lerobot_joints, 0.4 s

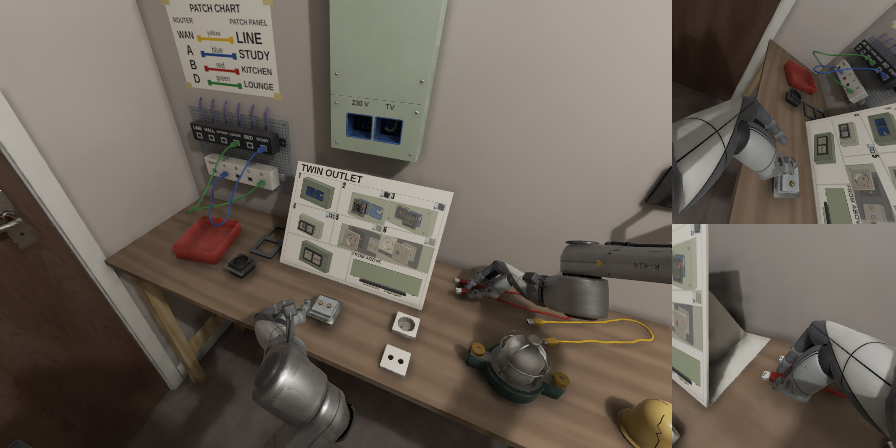R joints 86 46 -117 72 -144 -11 -57, 729 -130 839, -6 66 -75, 99 11 1, 2, tips 16 35 134, 18 58 135, 7 48 68, -11 46 60. L joints -7 6 -34 132 -51 -89 144, 489 235 919, 92 -11 -37, 3 -94 34, 12, tips 15 -30 135, 16 -70 136, 7 -47 80, -11 -44 71. Torso joints 716. Base. Head 19 37. Camera 137 27 1429, 76 26 -60, 32 -95 0
{"right_j1.pos": 85.6, "right_j2.pos": 46.1, "right_j3.pos": -117.0, "right_j4.pos": 72.0, "right_j5.pos": -144.0, "right_j6.pos": -11.3, "right_j7.pos": -57.4, "right_grip.pos": 2, "right_thumb_x.pos": 16.0, "right_thumb_y.pos": 34.9, "right_thumb_z.pos": 134.0, "right_index_x.pos": 18.3, "right_index_y.pos": 58.5, "right_index_z.pos": 135.3, "right_middle_x.pos": 7.1, "right_middle_y.pos": 48.4, "right_middle_z.pos": 67.8, "right_ring_x.pos": -11.0, "right_ring_y.pos": 45.8, "right_ring_z.pos": 60.3, "left_j1.pos": -6.9, "left_j2.pos": 5.8, "left_j3.pos": -33.5, "left_j4.pos": 131.9, "left_j5.pos": -51.1, "left_j6.pos": -88.8, "left_j7.pos": 143.6, "left_grip.pos": 12, "left_thumb_x.pos": 15.2, "left_thumb_y.pos": -30.4, "left_thumb_z.pos": 134.6, "left_index_x.pos": 16.3, "left_index_y.pos": -70.4, "left_index_z.pos": 135.6, "left_middle_x.pos": 7.2, "left_middle_y.pos": -47.1, "left_middle_z.pos": 80.1, "left_ring_x.pos": -11.0, "left_ring_y.pos": -43.7, "left_ring_z.pos": 71.2, "t1.pos": 715.9, "forward.pos": 0.0, "left.pos": 0.0, "turn_left.pos": 0.0, "pan.pos": 19.0, "tilt.pos": 36.8}

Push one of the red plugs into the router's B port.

{"right_j1.pos": 95.4, "right_j2.pos": 49.4, "right_j3.pos": -122.4, "right_j4.pos": 79.4, "right_j5.pos": -141.0, "right_j6.pos": -9.8, "right_j7.pos": -52.3, "right_grip.pos": 0, "right_thumb_x.pos": 17.0, "right_thumb_y.pos": 51.8, "right_thumb_z.pos": 129.0, "right_index_x.pos": 20.0, "right_index_y.pos": 42.8, "right_index_z.pos": 129.4, "right_middle_x.pos": 7.2, "right_middle_y.pos": 49.1, "right_middle_z.pos": 67.6, "right_ring_x.pos": -11.0, "right_ring_y.pos": 47.1, "right_ring_z.pos": 59.6, "left_j1.pos": -7.0, "left_j2.pos": 5.8, "left_j3.pos": -33.5, "left_j4.pos": 131.9, "left_j5.pos": -51.1, "left_j6.pos": -88.8, "left_j7.pos": 143.7, "left_grip.pos": 12, "left_thumb_x.pos": 15.0, "left_thumb_y.pos": -29.9, "left_thumb_z.pos": 134.4, "left_index_x.pos": 16.2, "left_index_y.pos": -70.6, "left_index_z.pos": 135.7, "left_middle_x.pos": 7.1, "left_middle_y.pos": -47.1, "left_middle_z.pos": 80.1, "left_ring_x.pos": -11.0, "left_ring_y.pos": -43.7, "left_ring_z.pos": 71.3, "t1.pos": 716.1, "forward.pos": -0.2, "left.pos": -0.1, "turn_left.pos": 0.0, "pan.pos": 18.9, "tilt.pos": 36.8}
